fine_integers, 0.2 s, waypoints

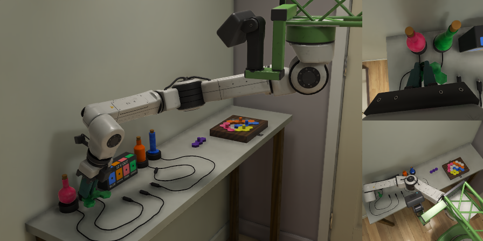R 884 417 874, 45 -3 -89, -8 -100 -1, 12. Base. Camera 142 1310 1484, 40 -85 -34, -91 -42 -4
88434,41682,87422,30426,-1201,7208,1203,0,0,0

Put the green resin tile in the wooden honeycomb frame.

86269,32739,89255,30375,-1096,7150,40,20,10,2
